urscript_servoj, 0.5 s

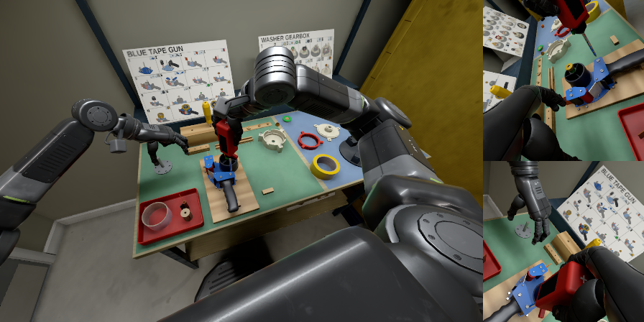R joints 75 48 -56 129 67 -89 53, 398 -124 254, -2 6 -100, 93 37 1, 35, tips 9 21 124, 24 69 125, 6 72 125, -11 44 56, -22 42 51. L joints 69 31 -62 90 88 -73 -27, 488 52 156, 0 0 -100, -19 98 0, 84, tips 15 3 125, 24 -97 126, 6 -97 125, -10 -40 66, -21 -39 60. Torso joints 351. Base. Head -22 51. Camera 67 -29 577, 58 -24 -78, -38 -93 0
servoj([1.3162, 0.8392, -0.9737, 2.2587, 1.1761, -1.5591, 0.9277]) # right
rq_move(163) # right
set_thumb([0.009, 0.021, 0.124]) # right
set_index([0.024, 0.069, 0.125]) # right
set_middle([0.006, 0.072, 0.125]) # right
set_ring([-0.011, 0.044, 0.056]) # right
set_little([-0.022, 0.042, 0.051]) # right
servoj([1.2024, 0.5392, -1.0738, 1.5721, 1.5298, -1.2737, -0.4791]) # left
rq_move(31) # left
set_thumb([0.015, 0.003, 0.125]) # left
set_index([0.024, -0.097, 0.126]) # left
set_middle([0.006, -0.097, 0.125]) # left
set_ring([-0.010, -0.040, 0.066]) # left
set_little([-0.021, -0.039, 0.060]) # left
set_torso([0.351])
set_base([0.000, 0.000, 0.0000])
set_head([-0.3876, 0.8846])

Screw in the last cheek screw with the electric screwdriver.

servoj([1.3065, 0.8289, -0.9863, 2.2584, 1.1554, -1.5587, 0.9355]) # right
rq_move(202) # right
set_thumb([0.018, 0.071, 0.100]) # right
set_index([0.020, 0.041, 0.114]) # right
set_middle([0.005, 0.047, 0.115]) # right
set_ring([-0.010, 0.043, 0.055]) # right
set_little([-0.021, 0.042, 0.051]) # right
set_ring([-0.011, -0.040, 0.066]) # left
set_base([0.000, 0.000, -0.0001])
